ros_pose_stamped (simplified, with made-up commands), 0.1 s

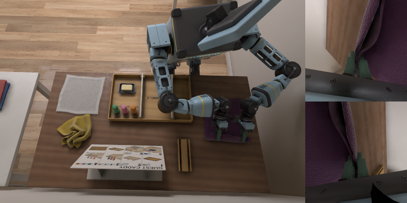R 594 13 46, 71 -15 -68, 67 -13 73, 8. L 630 153 46, 72 -13 -69, -67 14 -73, 8. Base. Camera 764 -419 1157, -38 8 -92, 18 98 1
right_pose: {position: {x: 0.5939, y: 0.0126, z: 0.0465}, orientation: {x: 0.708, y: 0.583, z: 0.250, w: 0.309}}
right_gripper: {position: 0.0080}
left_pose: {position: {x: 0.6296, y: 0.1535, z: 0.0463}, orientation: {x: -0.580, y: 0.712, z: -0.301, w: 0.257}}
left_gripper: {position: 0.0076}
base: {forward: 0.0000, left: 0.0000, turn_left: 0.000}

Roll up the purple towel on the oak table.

right_pose: {position: {x: 0.5809, y: 0.0148, z: 0.0476}, orientation: {x: 0.689, y: 0.567, z: 0.284, w: 0.350}}
right_gripper: {position: 0.0060}
left_pose: {position: {x: 0.6170, y: 0.1575, z: 0.0473}, orientation: {x: -0.565, y: 0.692, z: -0.343, w: 0.290}}
left_gripper: {position: 0.0045}
base: {forward: 0.0001, left: 0.0001, turn_left: 0.000}
